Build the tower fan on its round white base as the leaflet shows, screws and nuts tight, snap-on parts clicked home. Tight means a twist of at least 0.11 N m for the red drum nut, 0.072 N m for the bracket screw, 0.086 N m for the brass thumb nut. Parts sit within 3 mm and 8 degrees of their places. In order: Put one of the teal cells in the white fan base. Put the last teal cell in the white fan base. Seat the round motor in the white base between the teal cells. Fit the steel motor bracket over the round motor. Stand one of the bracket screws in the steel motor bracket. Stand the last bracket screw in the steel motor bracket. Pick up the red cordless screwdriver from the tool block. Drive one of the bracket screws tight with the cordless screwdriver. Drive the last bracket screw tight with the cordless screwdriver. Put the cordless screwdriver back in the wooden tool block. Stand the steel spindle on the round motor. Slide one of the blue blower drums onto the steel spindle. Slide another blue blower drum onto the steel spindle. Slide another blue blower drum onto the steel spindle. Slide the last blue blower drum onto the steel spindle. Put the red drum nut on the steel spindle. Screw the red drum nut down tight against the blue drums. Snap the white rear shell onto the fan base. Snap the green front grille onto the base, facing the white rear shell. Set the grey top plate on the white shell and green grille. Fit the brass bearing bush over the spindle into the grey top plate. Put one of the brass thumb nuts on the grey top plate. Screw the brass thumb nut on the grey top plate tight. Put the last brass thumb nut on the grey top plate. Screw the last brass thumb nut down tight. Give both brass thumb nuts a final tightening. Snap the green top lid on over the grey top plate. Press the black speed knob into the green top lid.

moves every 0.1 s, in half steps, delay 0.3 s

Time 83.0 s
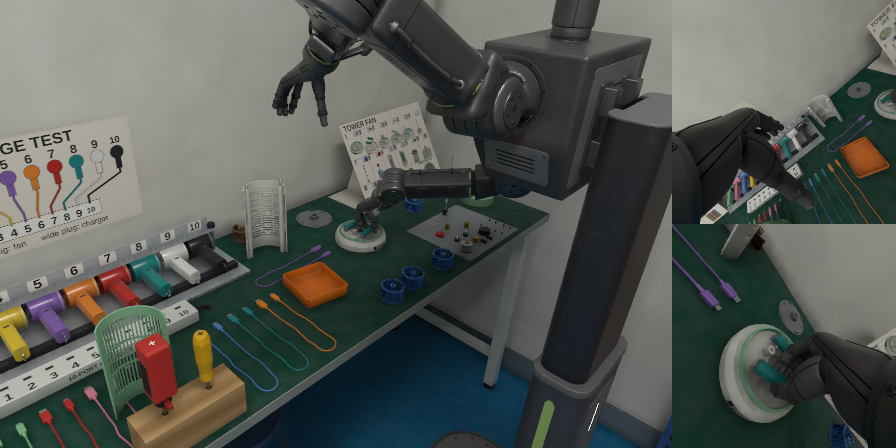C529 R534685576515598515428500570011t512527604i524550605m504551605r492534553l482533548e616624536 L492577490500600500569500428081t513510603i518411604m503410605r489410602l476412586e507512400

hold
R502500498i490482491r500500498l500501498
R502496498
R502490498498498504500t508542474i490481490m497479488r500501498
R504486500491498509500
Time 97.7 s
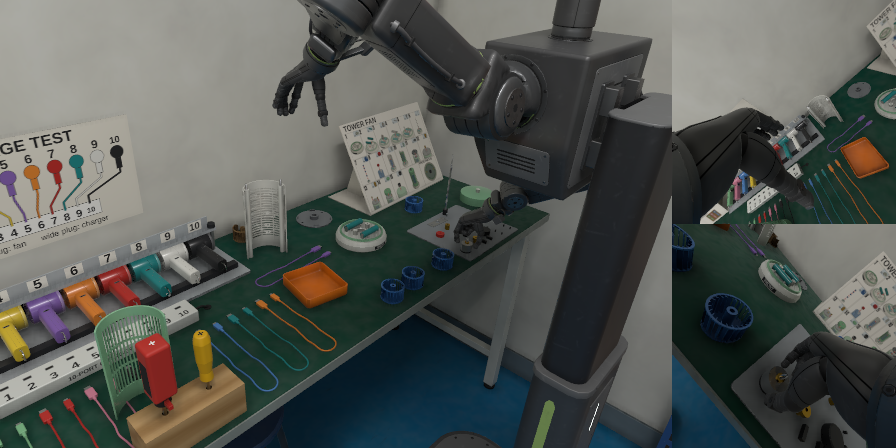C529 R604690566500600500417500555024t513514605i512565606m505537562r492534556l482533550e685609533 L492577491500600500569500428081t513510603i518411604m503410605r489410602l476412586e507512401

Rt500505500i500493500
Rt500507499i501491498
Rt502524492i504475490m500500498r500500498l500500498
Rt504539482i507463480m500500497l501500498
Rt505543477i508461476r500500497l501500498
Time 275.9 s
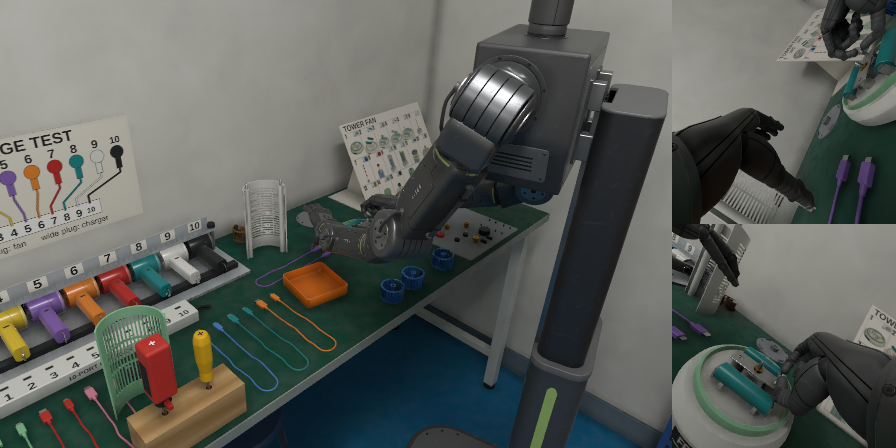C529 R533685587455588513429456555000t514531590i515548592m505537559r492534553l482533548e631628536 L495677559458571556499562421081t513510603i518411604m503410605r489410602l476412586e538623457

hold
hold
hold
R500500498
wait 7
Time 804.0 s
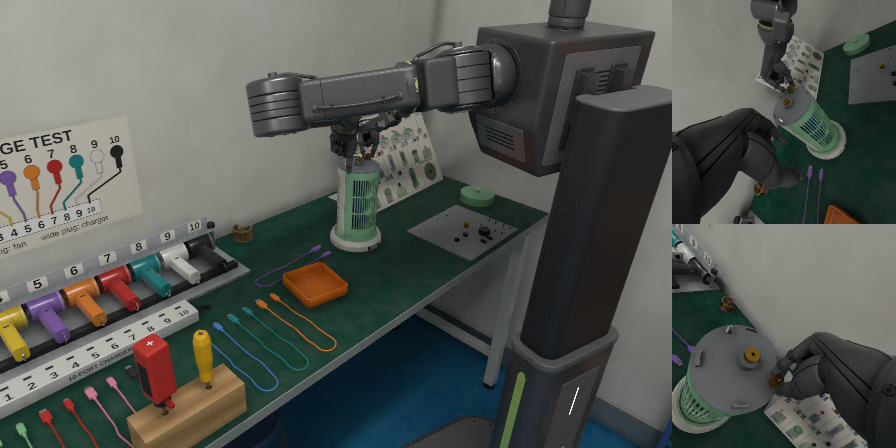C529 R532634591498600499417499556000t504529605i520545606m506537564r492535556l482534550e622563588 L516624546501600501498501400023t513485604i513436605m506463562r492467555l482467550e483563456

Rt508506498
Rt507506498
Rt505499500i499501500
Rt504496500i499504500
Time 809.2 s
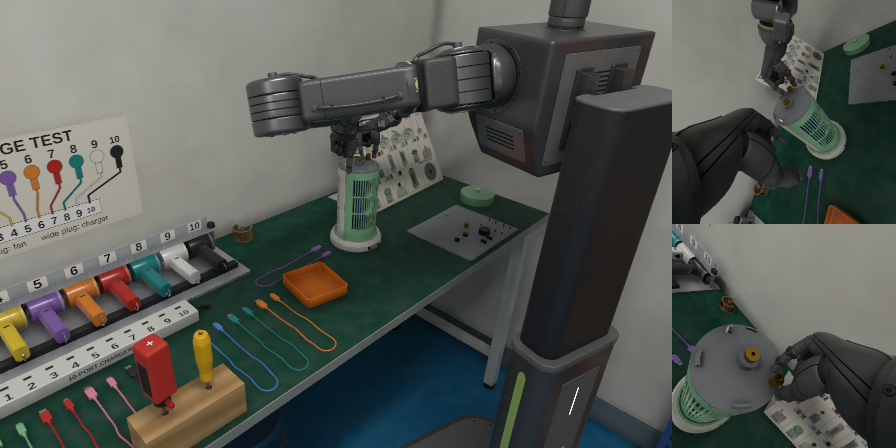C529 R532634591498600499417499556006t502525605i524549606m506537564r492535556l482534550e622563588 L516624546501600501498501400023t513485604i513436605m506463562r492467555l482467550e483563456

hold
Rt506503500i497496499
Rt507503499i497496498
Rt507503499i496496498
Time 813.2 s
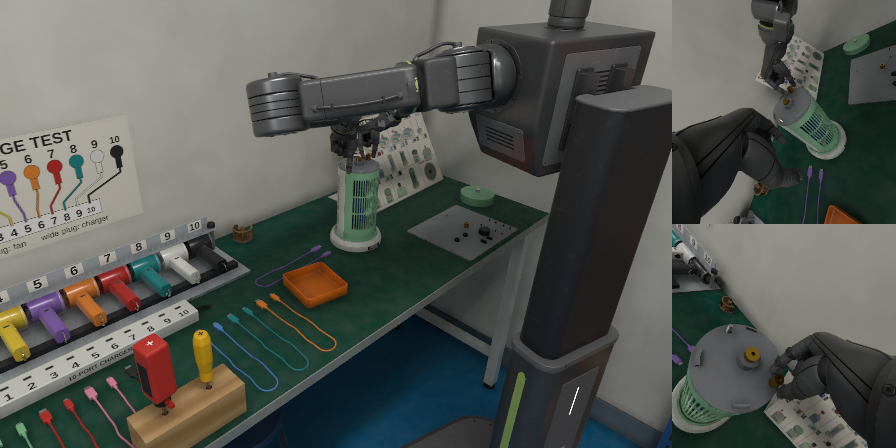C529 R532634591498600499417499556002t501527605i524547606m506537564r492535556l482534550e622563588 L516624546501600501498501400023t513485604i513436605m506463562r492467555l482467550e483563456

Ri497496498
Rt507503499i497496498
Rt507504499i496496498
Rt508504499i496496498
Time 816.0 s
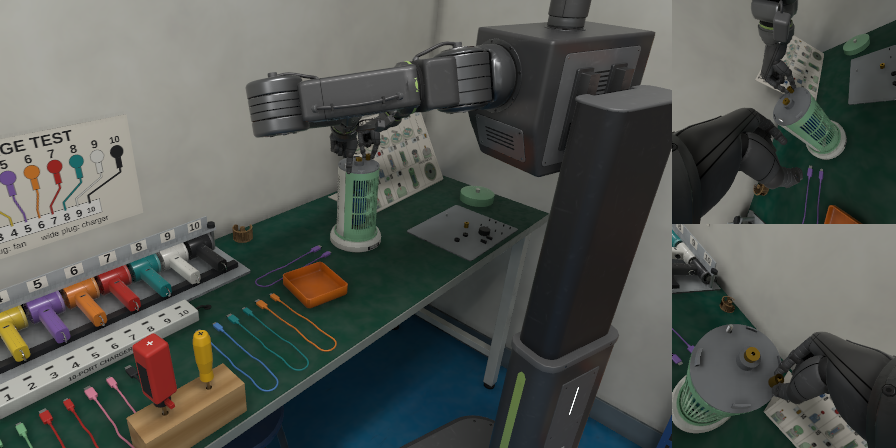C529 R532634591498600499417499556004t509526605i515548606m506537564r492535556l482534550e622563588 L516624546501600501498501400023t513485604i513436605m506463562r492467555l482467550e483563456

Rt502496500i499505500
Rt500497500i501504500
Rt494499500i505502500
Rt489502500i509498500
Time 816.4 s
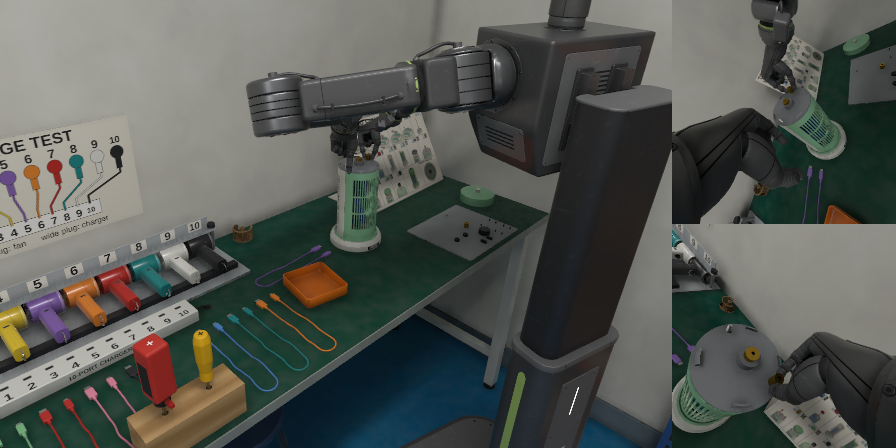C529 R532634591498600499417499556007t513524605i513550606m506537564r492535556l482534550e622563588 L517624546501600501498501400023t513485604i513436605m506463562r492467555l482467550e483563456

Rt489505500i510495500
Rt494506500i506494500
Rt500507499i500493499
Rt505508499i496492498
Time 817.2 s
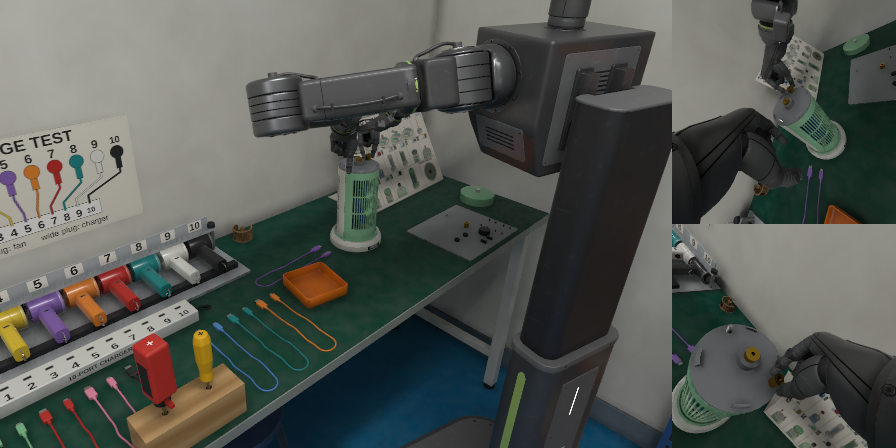C529 R532634591498600500417499556000t504530605i522545606m506537564r492535556l482534550e622563588 L516624546501600501498501400023t513485604i513436605m506463562r492467555l482467550e483563456

Rt507503499i497496498
Rt507503499i496496498
Rt508504499
Rt508505499i496495498
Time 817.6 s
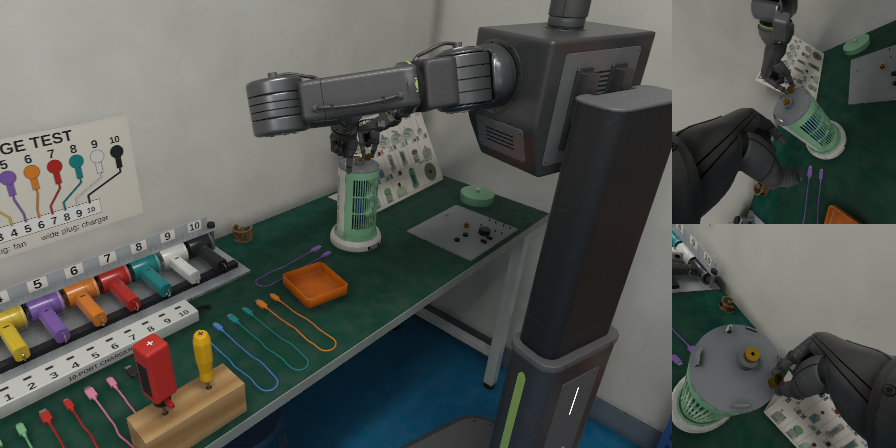C529 R532634591498600499417499556000t505529605i519546606m506537564r492535556l482534550e622563588 L516624546501600501498501400023t513485604i513436605m506463562r492467555l482467550e483563456

Rt508505498
hold
Rt505498500i499502500
Rt504495500i499505500
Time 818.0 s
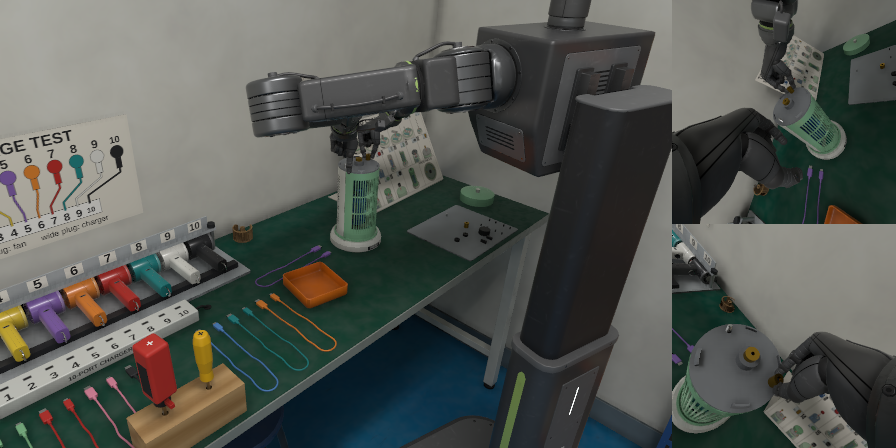C529 R532634592498600500417499556003t508527605i514548606m506537564r492535556l482534550e622563588 L516624546501600501498501400023t513485604i513436605m506463562r492467555l482467550e483563456

hold
Rt497498500i503503500
Rt492501500i508500500
R504500500t489504500i511496500
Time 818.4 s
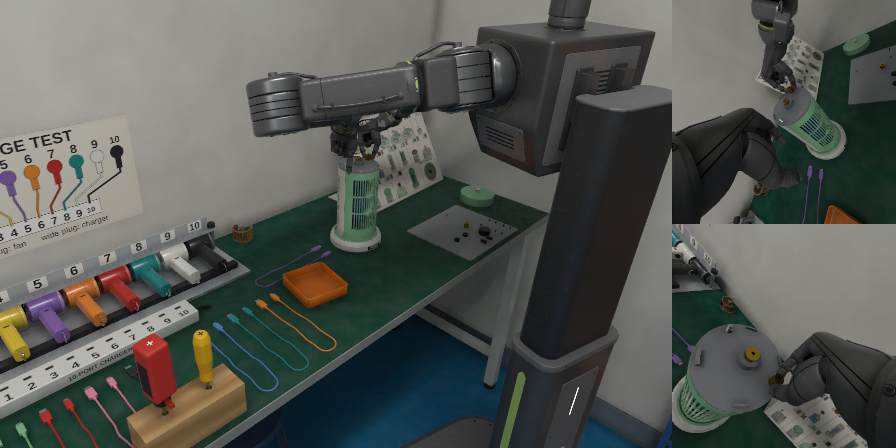C529 R532634591498600499417499556008t513523605i513551606m506537564r492535556l482534550e622563588 L516624546501600501498501400023t513485604i513436605m506463562r492467555l482467550e483563456

Rt492506500i508494500
Rt497506500i503494499
Rt503507500i498493499
Rt506508499i495492498
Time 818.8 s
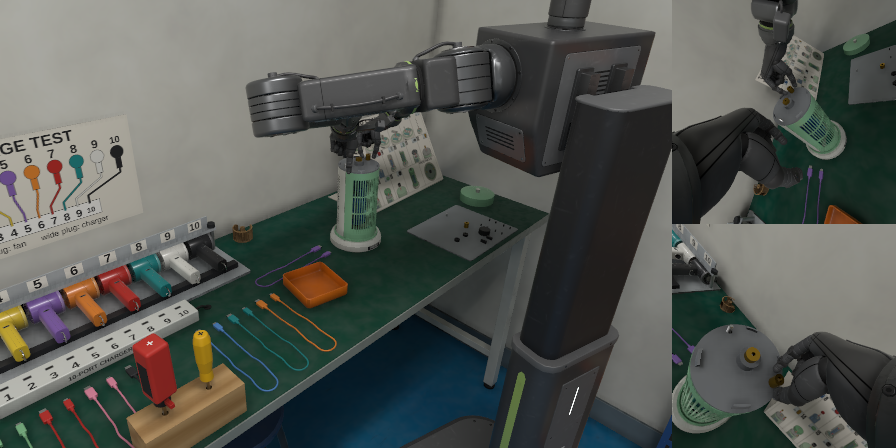C529 R532634591498600499417499556007t504524605i522550606m506537564r492535556l482534550e622563588 L516624546501600501498501400023t513485604i513436605m506463562r492467555l482467550e483563456

Rt506505500i496495499
hold
Rt506503500i497496499
Rt507503499i497496498
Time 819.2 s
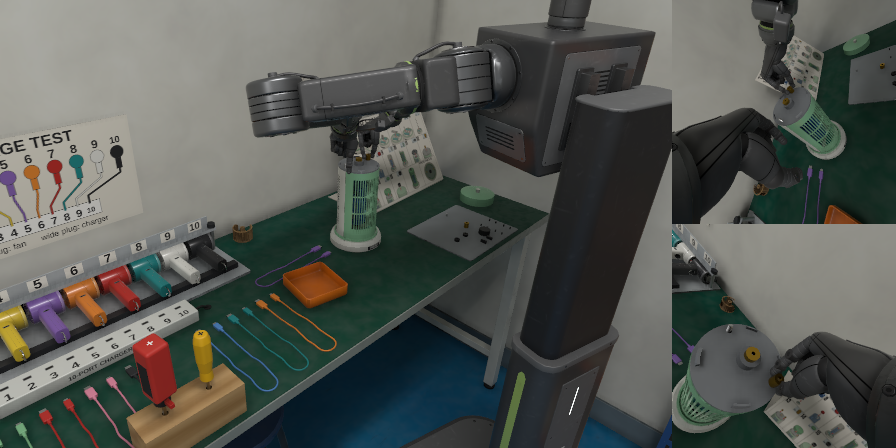C529 R532634591498600499417499556000t504531605i522544606m506537564r492535556l482534550e622563588 L516624546501600501498501400023t513485604i513436605m506463562r492467555l482467550e483563456

Ri496496498
Rt508503499i496496498
Rt509504499i496495498
Ri497495498
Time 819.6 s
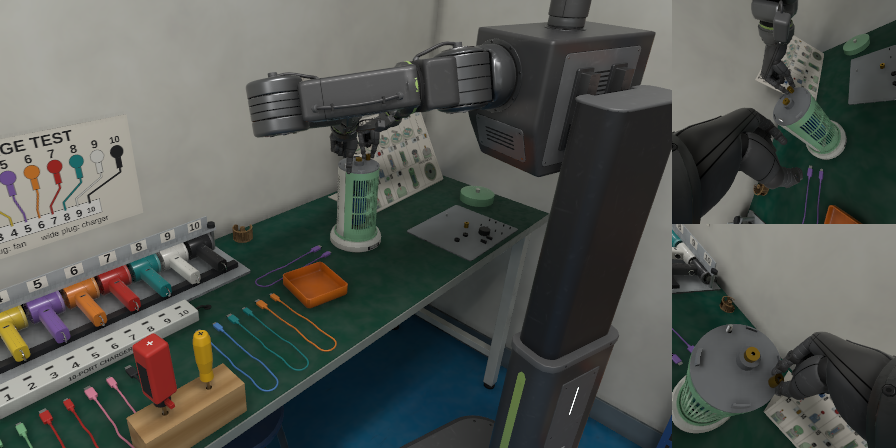C529 R532634591498600500417499556000t505529605i520546607m506537564r492535556l482534550e622563588 L516624546501600501498501400023t513485604i513436605m506463562r492467555l482467550e483563456

hold
Rt506498500i498501500
R502498496t506495500i499504500
Rt505494500i499505500
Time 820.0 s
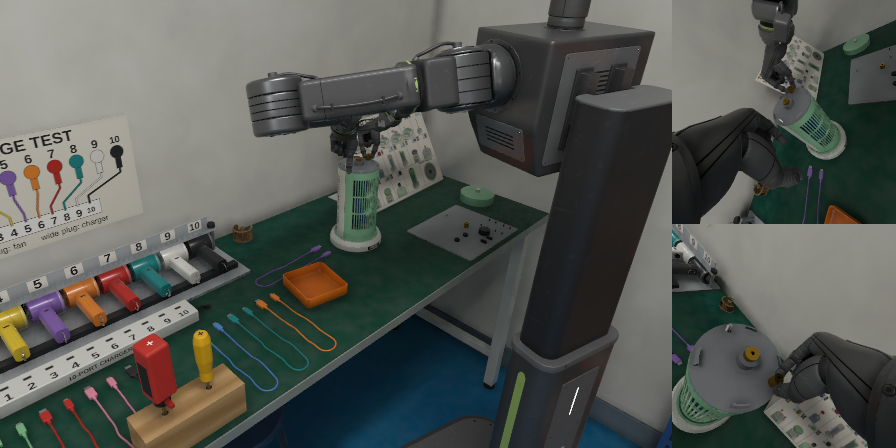C529 R532634592498600500417499556002t508528605i514548606m506537564r492535556l482534550e623563588 L516624546501600501498501400023t513485604i513436605m506463562r492467555l482467550e483563456

Rt500497500i502504500
Rt493499500i506501500
Rt490503500i510497500
Rt490506500i510495500
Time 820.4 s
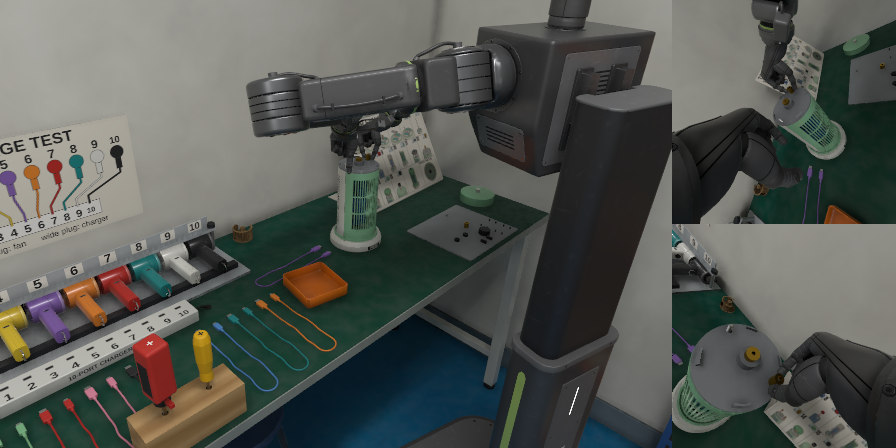C529 R532634591498600500417499556009t513523605i513552606m506537564r492535556l482534550e622563588 L516624545501600501498501400023t513485604i513436605m506463562r492467555l482467550e483563456

Rt495507500i505494500
Rt501507500i499493499
Rt505508499i495492498
Rt506507499i495493498
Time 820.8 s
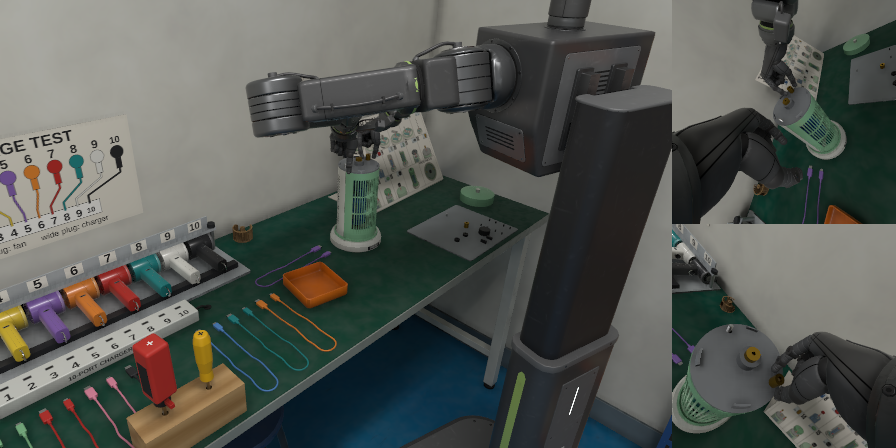C529 R532634591498600499417499556005t502525605i524549606m506537564r492535556l482534550e622563588 L516624546501600501498501400023t513485604i513436605m506463562r492467555l482467550e483563456

Rt506504500i497496499
Rt506503500i497496499
Rt507503499i497496498
Ri496496498
Rt507504499i496496498
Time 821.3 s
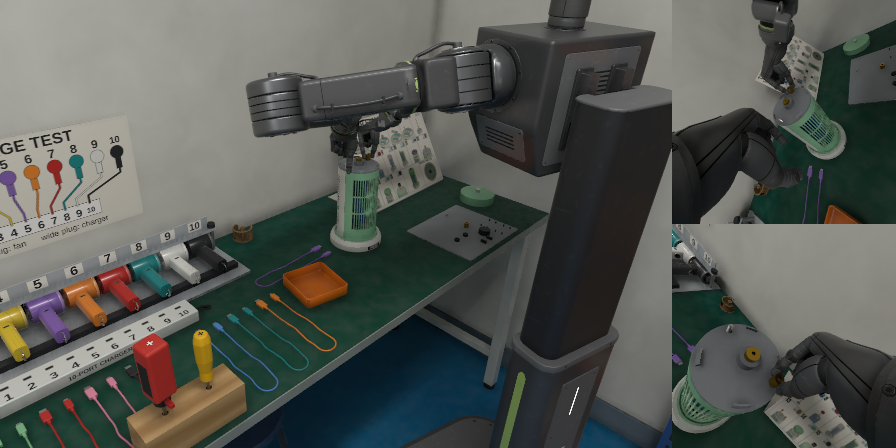C529 R532634591498600499417499556000t504530605i521545606m506537564r492535556l482534550e622563588 L516624546501600501498501400023t513485604i513436605m506463562r492467555l482467550e483563456

Rt508504499i496496498
Rt509505499i497495498
hold
Rt508505499
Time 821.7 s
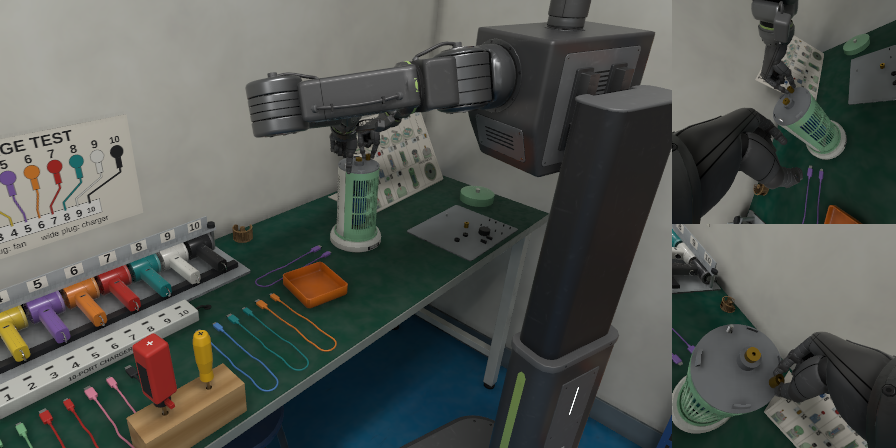C529 R531634591498600500417499556002t506528605i517547606m506537564r492535556l482534550e622563588 L516624546501600501498501400023t513485604i513436605m506463562r492467555l482467550e483563456

Rt506502499i500497499
Rt505496500i499503500
Rt504493500i499506500
hold
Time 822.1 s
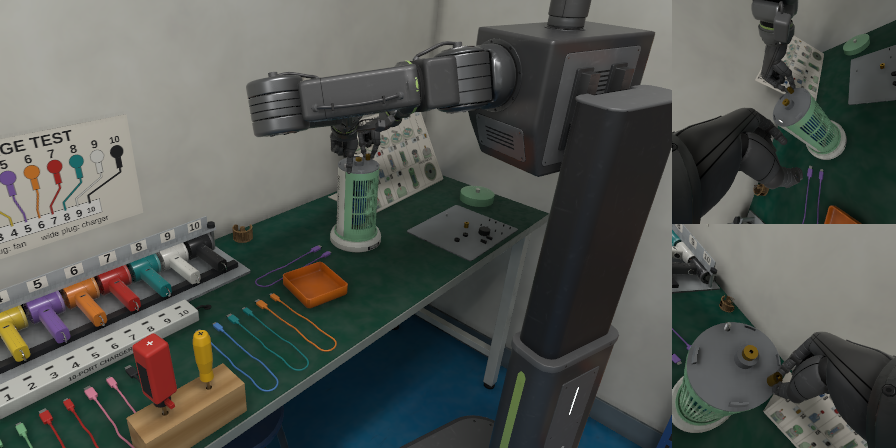C529 R532634592498600500417499556002t509528605i514547606m506537564r492535556l482534550e623563588 L517624546501600501498501400023t513485604i513436605m506463562r492467555l482467550e483563456

hold
Rt500499500
hold
hold
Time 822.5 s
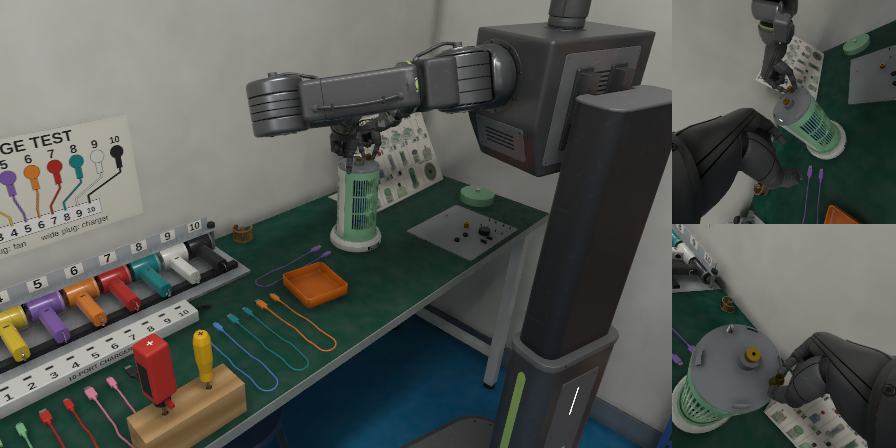C529 R532634591498600500417499556011t513522605i513552606m506537564r492535556l482534550e622563588 L516624545501600501498501400023t513485604i513436605m506463562r492467555l482467550e483563456

Rt500502500i500502500m500499499
Ri500503500r500499499l500499500
Rt499502500
R502484498
R504456498e502470504
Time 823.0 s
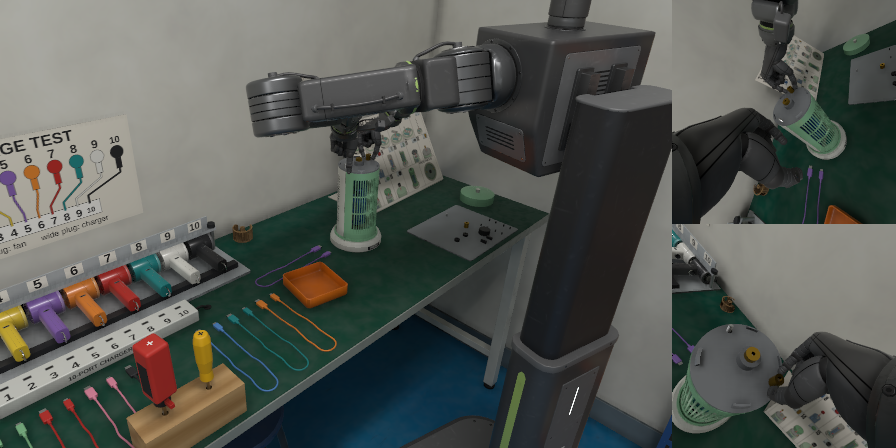C529 R532634591498600499417499556011t513521605i513553606m506537563r492535556l482534550e622563588 L516624546501600501498501400023t513485604i513436605m506463562r492467555l482467550e483563456

R518446500
R542460503
R572496508
R597532511
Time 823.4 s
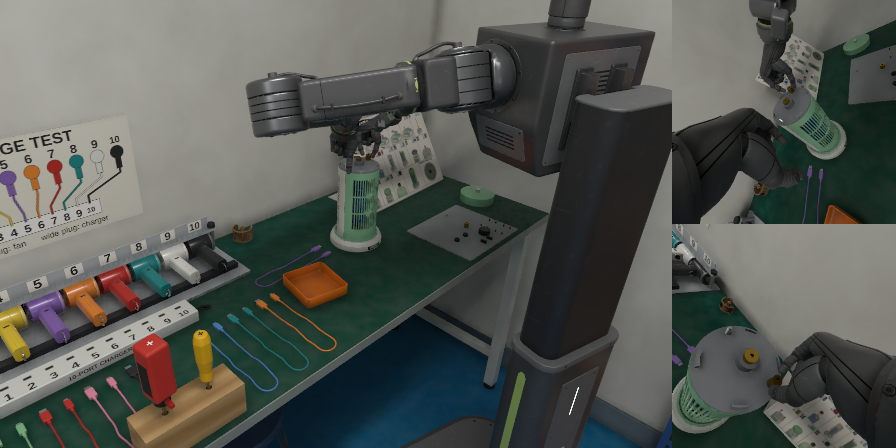C529 R532632591498600500417499556010t512523605i513556606m506537563r492534555l482533550e623562588 L516624546501600501498501400023t513485604i513436605m506463562r492467555l482467550e483563456

R615560514e592528519
R625574515e597530515
R627580513
R629582513500500498500
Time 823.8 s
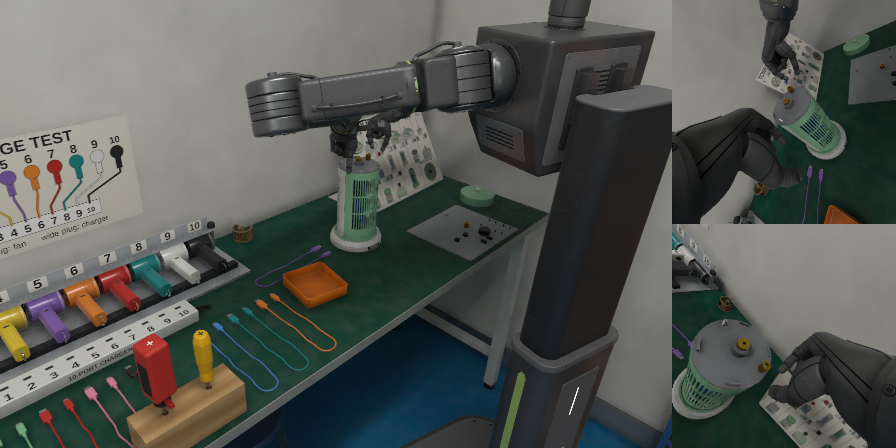C529 R540629592498600500417498556010t512523605i513556606m506537563r492534555l482533550e631559591 L516624545502600501498501400023t513485604i513436605m506463562r492467555l482467550e483563456

R629582513
R627582513
R627582513e595534483
R629582515
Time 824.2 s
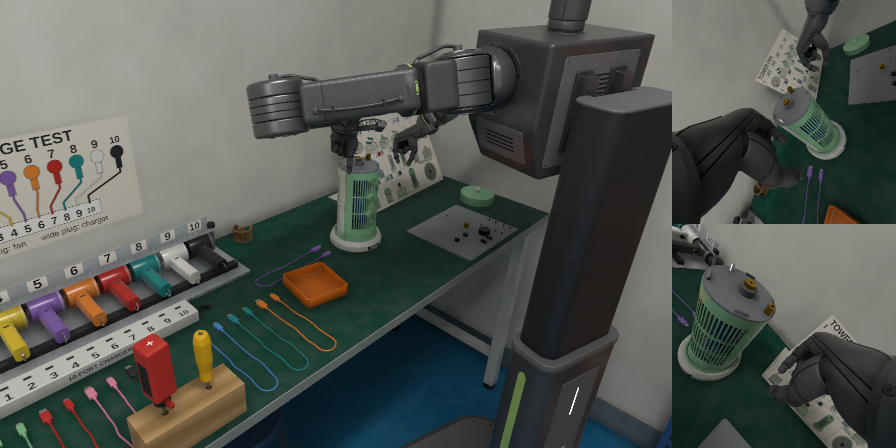C529 R560642595498600500417498556010t512523605i513556606m506537563r492534555l482533550e648565593 L517624546502600501498501400023t513485604i513436605m506463562r492467555l482467550e483564456

R629582515500500498500
R629582513
R627582513
R627582515
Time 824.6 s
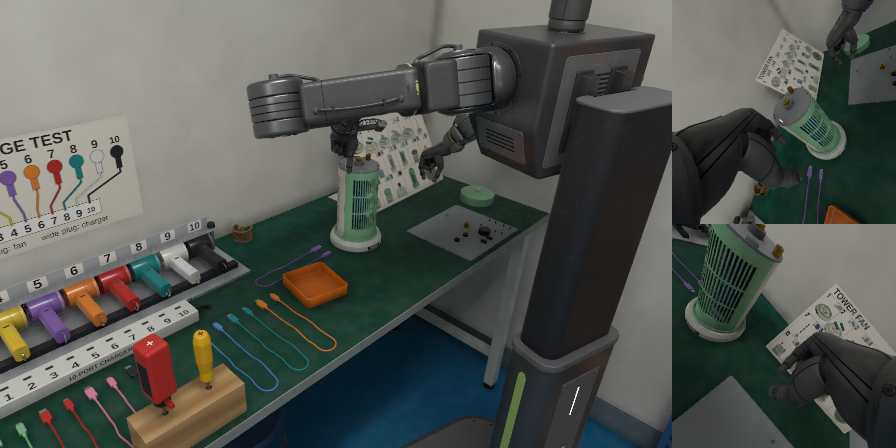C529 R581655598499600500417499556010t512523605i513556606m506537563r492534555l482533550e665571591 L517624546501600501498501400023t513485604i513436605m506463562r492467555l482467550e483564456

R611584511
R586588508
R554578504500500498500
R528550501
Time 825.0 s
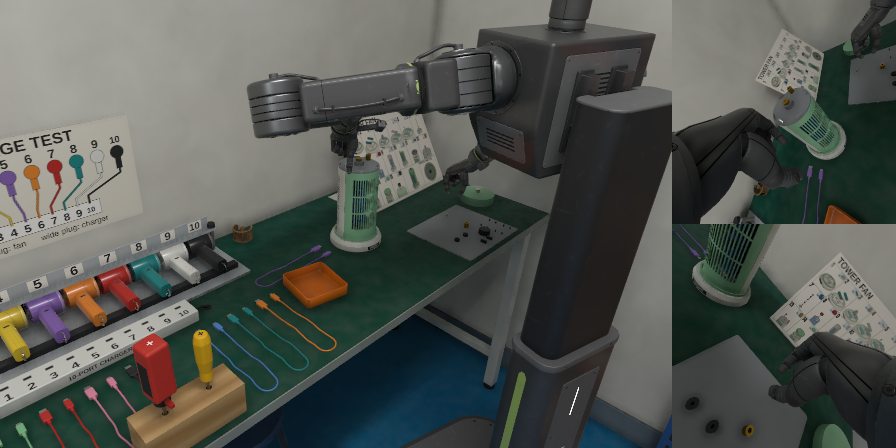C529 R601669600499600500417499556010t512523605i513556606m506537563r492534555l482533550e679577585 L517624546501600501498501400023t513485604i513436605m506463562r492467555l482467550e483563456

hold
R504506498
hold
hold
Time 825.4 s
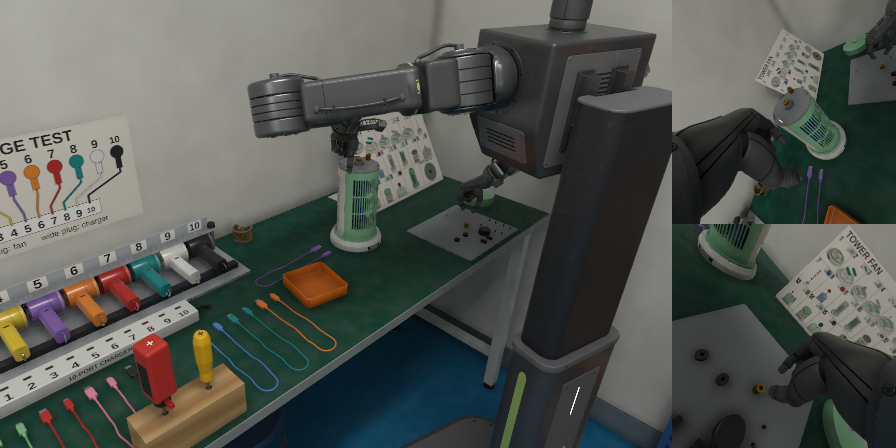C529 R612682601500600500417500556010t512523605i513556606m506537563r492534555l482533550e683584580 L517624546501600501498501400023t513485604i513436605m506463562r492467555l482467550e483564456

hold
hold
R500498500
R498498500
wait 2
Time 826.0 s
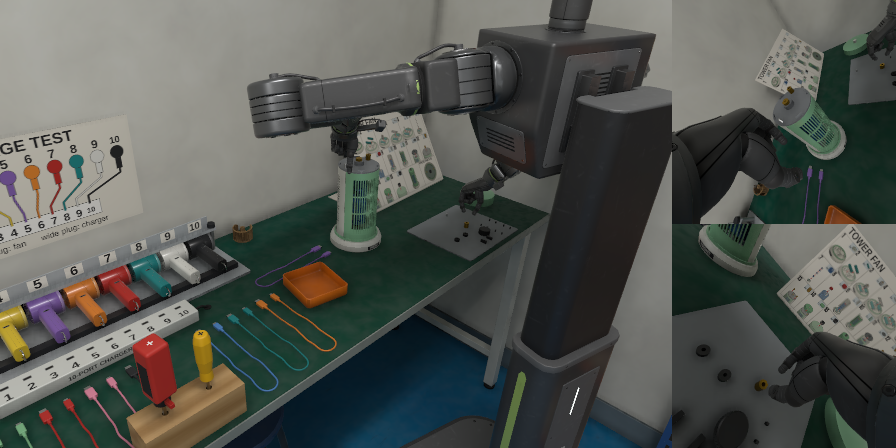C529 R613682602500600500417500556010t512523605i513556606m506537563r492534555l482533550e683584580 L517624546501600501498501400023t513485604i513436605m506463562r492467555l482467550e483564456

hold
R500516498t500498500i500501500e490510501
R500532496t500497500i500502500e484522496
R500544496e481532492
R500546496e483536488
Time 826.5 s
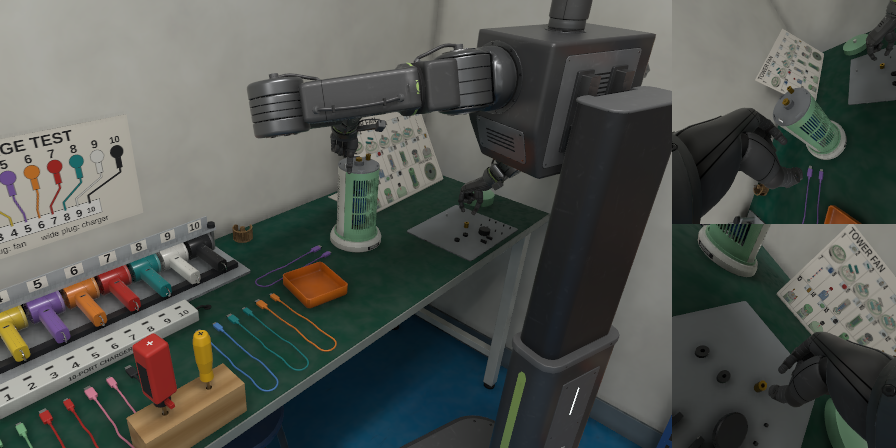C529 R612682602500600500417500556010t512523605i513556606m506537563r492534555l482533550e683584580 L517624546501600501498501400023t513485604i513436605m506463562r492467555l482467550e483564456

R502542496e485534488
R502534496e489528489
R502520498e493518493
Re495510495
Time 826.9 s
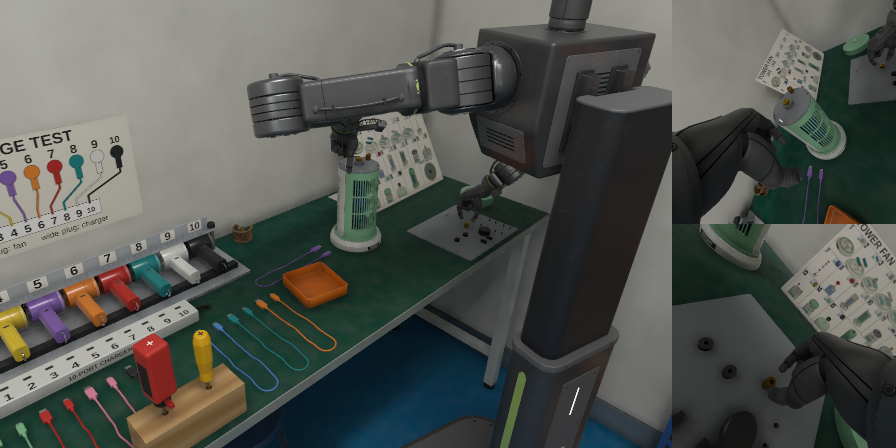C529 R612689601500600500417500556014t512521605i513557606m506537563r492534555l482533550e680588579 L517624546501600501498501400023t513485604i513436605m506463562r492467555l482467550e483563456

hold
hold
hold
hold
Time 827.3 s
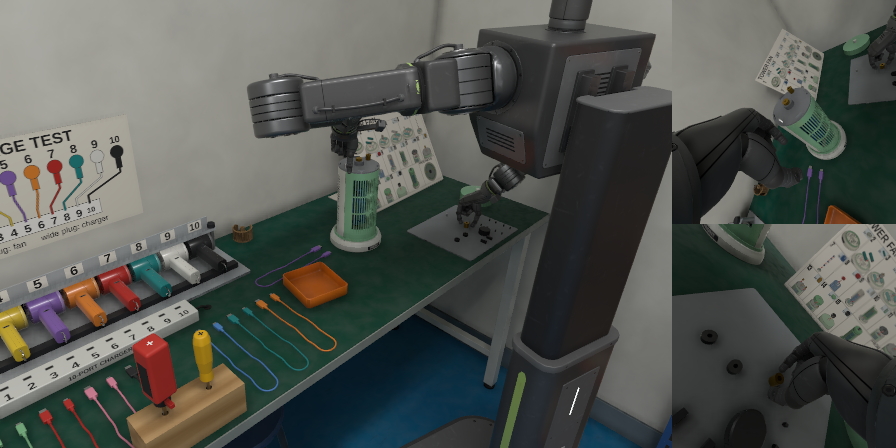C529 R612693601500600500417500556014t512520605i513557606m506537563r492534555l482533550e679592578 L517624546501600501498501400023t513485604i513436605m506463562r492467555l482467550e483564456

Rt500506500i500493500
hold
Rt500506500i500492500
Rt500505500i501492500
Rt500505500
Rt501504498i501493497m500500499l500500499
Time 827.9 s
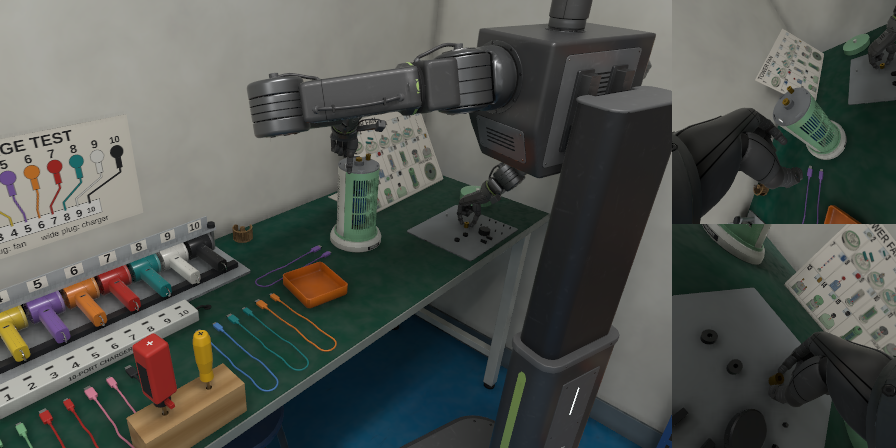C529 R612693601500600500417500556008t512524605i513553606m506537563r492534555l482533550e679592577 L517624546501600501498501400023t513485604i513436605m506463562r492467555l482467550e483563456

Rt501506498i501492497m500500497r500500498l500500498
Ri501493497
R500500498i501495498m500500497r500500497l501500498
Rt501505498m500500497l501500498
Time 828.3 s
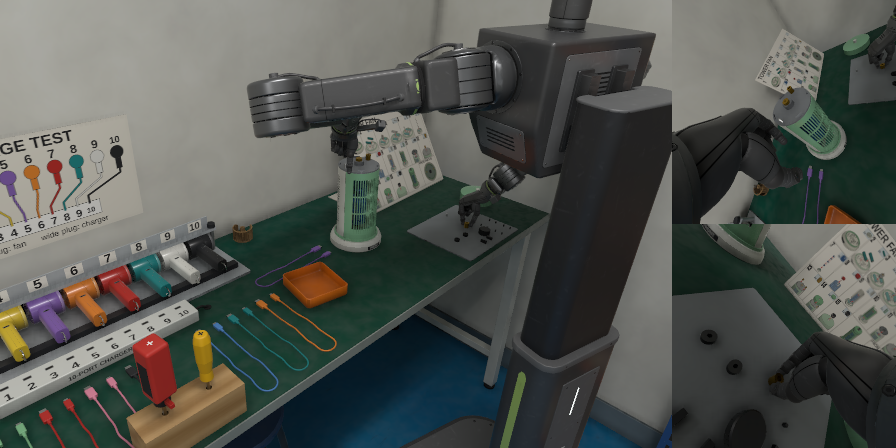C529 R612693601500600500417500556004t512526605i513549607m506537562r492534555l482533550e679592577 L517624546501600501498501400023t513485604i513436605m506463562r492467555l482467550e483563456

hold
Rr500501499l500501499
Rt501506499
hold
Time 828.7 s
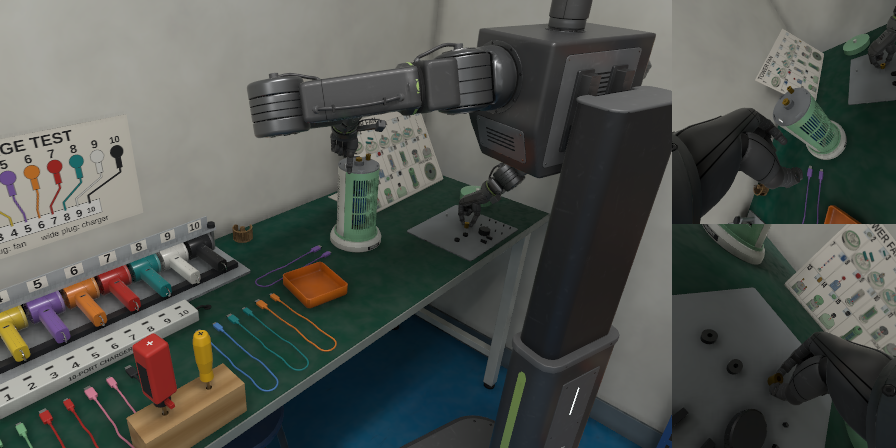C529 R612693601500600500417500556004t512526605i513548606m506537559r492534552l483533548e679592577 L517624546501600501498501400023t513485604i513436605m506463562r492467555l482467550e483563456

R502496498 L496494498502498500500
R502480498 L465474490510486503500
R500458498 L430448480517474506500
R492430497 L405430473525464509500
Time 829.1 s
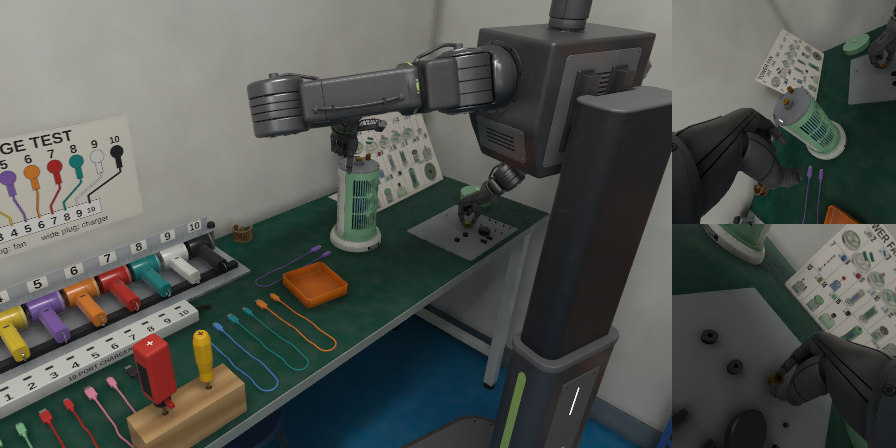C529 R612693601500600500417500556004t513526604i513548606m506537557r492534551l482534547e679592577 L517624546501600501498501400023t513485604i513436605m506463562r492467555l482467550e483563456

R485406494500498500500e515430530 L393420469527460509500
R467388488500496500500e506420535 L389418469529458509500
R452378484500494500500e496416536 L387418471529456509500
R440374481498492500500e486418535 L387418471529456511500
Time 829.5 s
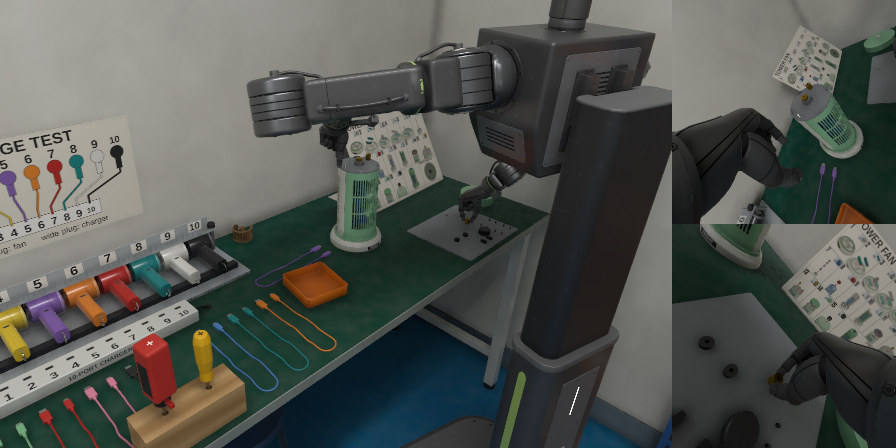C529 R612688602500600500417500556004t513526605i513548606m506537557r492534551l482534547e681588579 L508618544498600508509509401023t513485604i513436605m506463562r492467555l482467550e484560448

R434374480498490500500e480420532 L387418471529456511500
R432372478498490500500e474422529 L389420471529458511500
R430372478498490500500r499500499l500500499e471424527 L397422472529460511500
R432372478500492500500m500500499e467422524 L426444479521470509500
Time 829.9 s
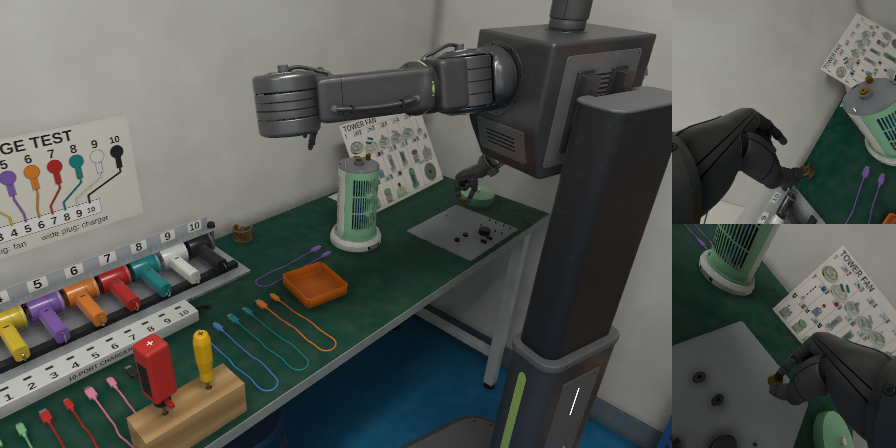C529 R605669600500600501416499554004t513526605i513549606m506537557r492534551l482534547e681576584 L489604540490597523531525408023t513485604i513436605m506463562r492467555l482467550e488555435

R432372478500492500500e461422522 L459468487
R430374478500492500500e453420519 Le500496498
R426382479498490500500
R414402476498490500500
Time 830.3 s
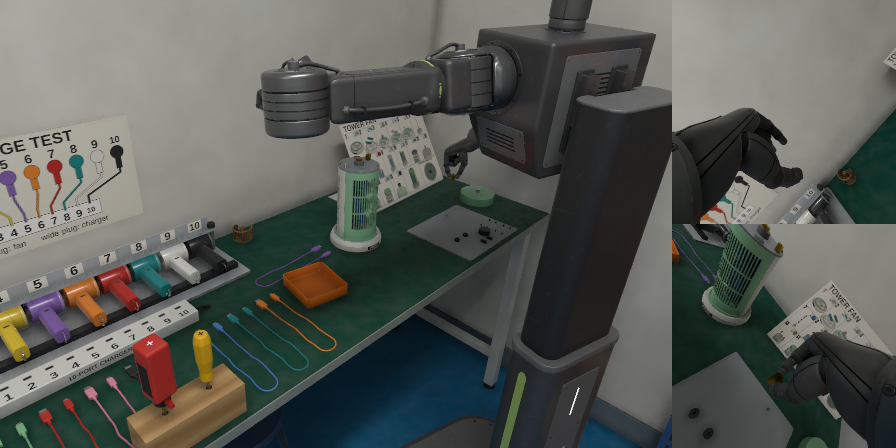C529 R594648597500600500413499550004t513526605i513549606m506537557r491534551l482534546e677563588 L472592536478592534548540422023t513485604i513436605m506463562r492467555l482467550e492553428

R401426470500490500500
R385454466500492500500e385470515
R371476463500492500500
R366490460500492500500
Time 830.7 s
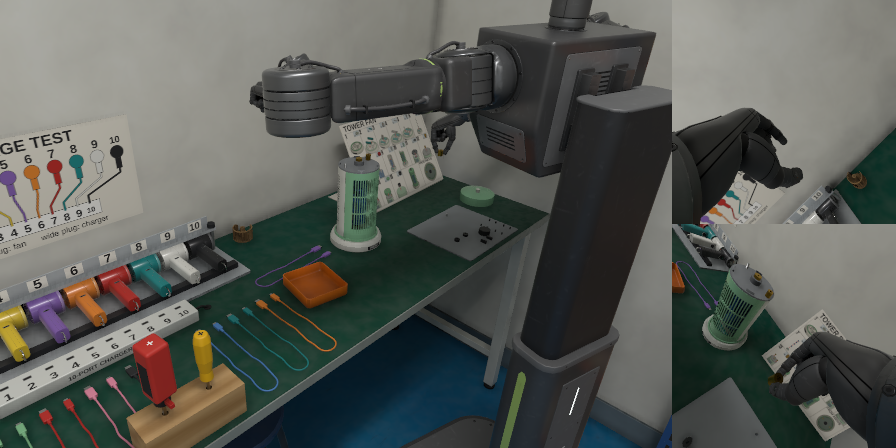C529 R581629593500600500411500545004t513526605i513549606m506537557r491534550l482534546e669551592 L469591536476591535550542425023t513485604i513436605m506463562r492467555l482467550e492552427

R362496460500492502500
R362498458500492502500e359508481
R362498458500492502500
R362498458500492502500
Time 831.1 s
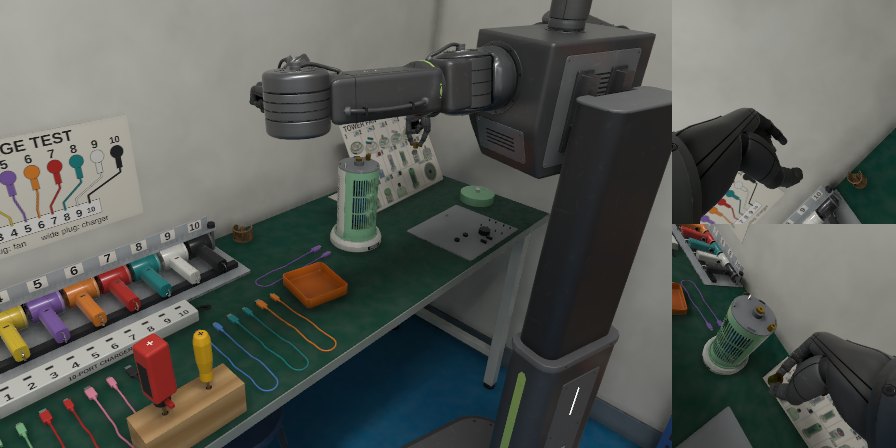C529 R561624588501600500409501541004t513526605i513549606m506537557r491534550l482534546e650548594 L469591536476591535550542425023t513485604i513436605m506463562r492467555l482467550e492553427

R362498460500492502500
R368502462502492502500e379524448
R379508466502492502500e388526442
R412524474e419536452 L504498498
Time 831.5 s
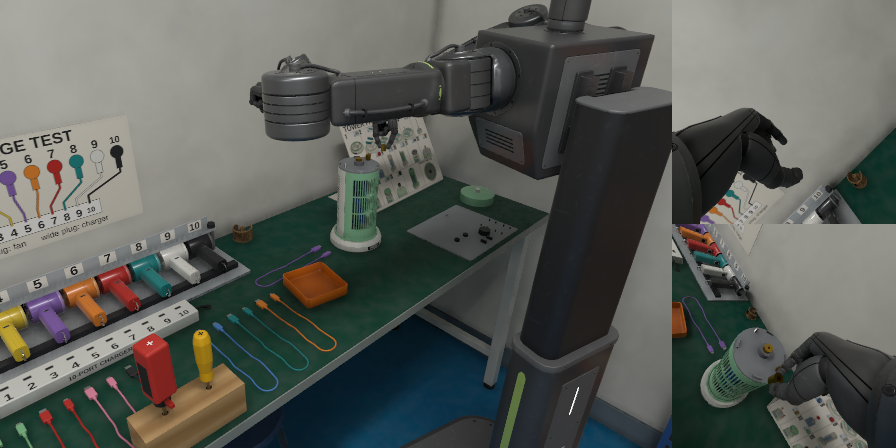C529 R538624582501600499407501537004t513526605i513549606m506537557r491534550l482534546e627549590 L469591536476591535551542425023t513485604i513436605m506463562r492467555l482467550e492553427

R448538484e453550468
R479536493e478542483
hold
hold
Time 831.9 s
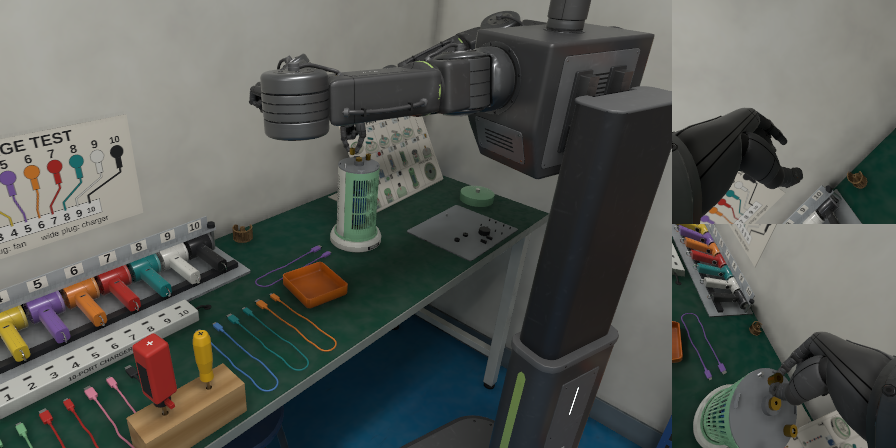C529 R520625577502600499406502533004t513526605i513549606m506537557r491534550l482534546e609553582 L469591536476591535550542425023t513485604i513436605m506463562r492467555l482467550e492553427

hold
R502500498500500502500
hold
hold
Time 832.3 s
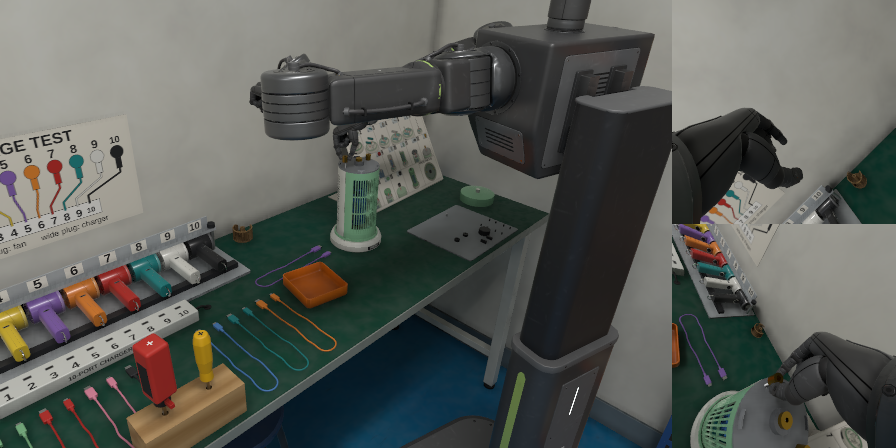C529 R515630575501600500405501532004t513526605i513549606m506537557r491534550l482534546e607558580 L469591536476591535550542425023t513485604i513436605m506463562r492467555l482467550e492553427

hold
R506498501
R508498501 L506496501
L506496501
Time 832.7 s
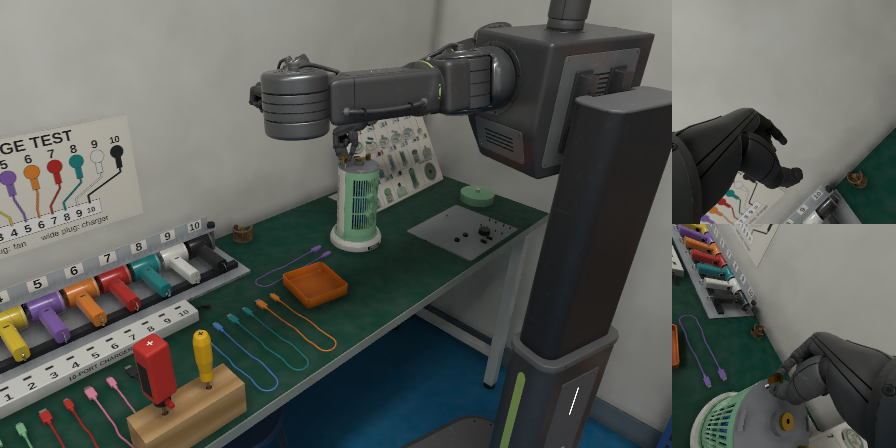C529 R515630575500600499405500532004t513526605i513549606m506537557r491534550l482534546e607558580 L469591536476591535550542425023t513485604i513436605m506463562r492467555l482467550e492553427

hold
L506498501
hold
hold
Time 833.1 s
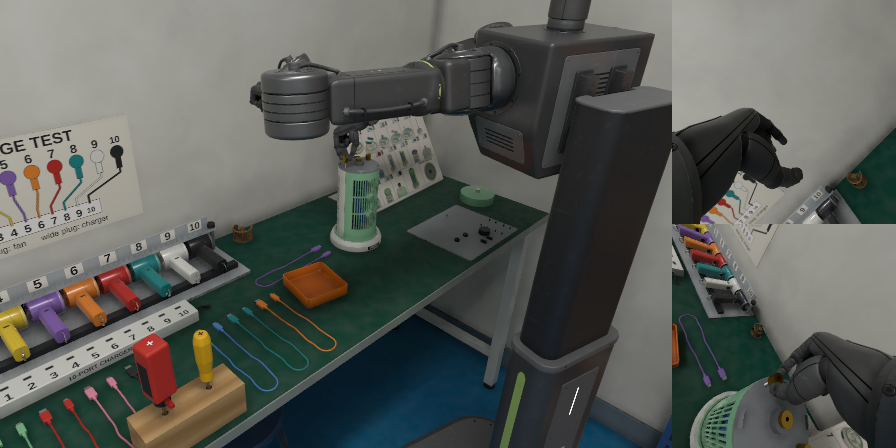C529 R515630575500600499405500532004t513526605i513549606m506537557r491534550l482534546e607558580 L470591536476591535550542425023t513485604i513436605m506463562r492467555l482467550e492553427

hold
R504500498
R504504498500500498500
R504508500
R504510500
R504512500 L502498498
R504512498
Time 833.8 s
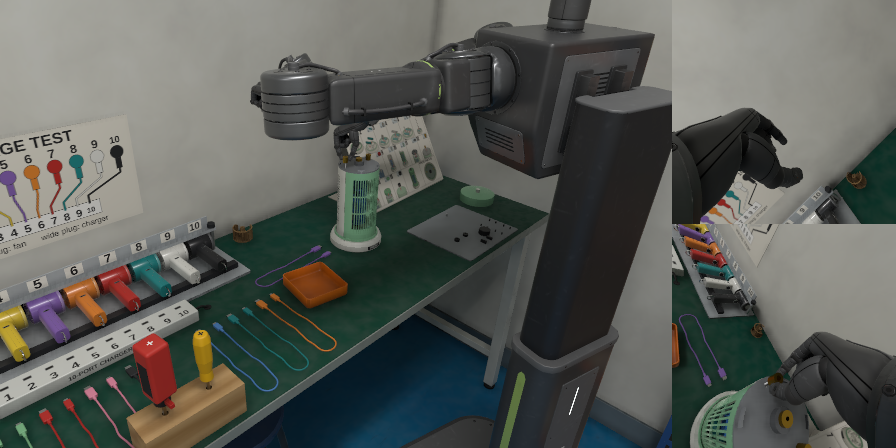C529 R515630575500600499405500532004t513526605i513549606m506537557r491534550l482534546e607558580 L470591536476591535550542425023t513485604i513436605m506463562r492467555l482467550e492553427

R504510498
R504506498
hold
hold
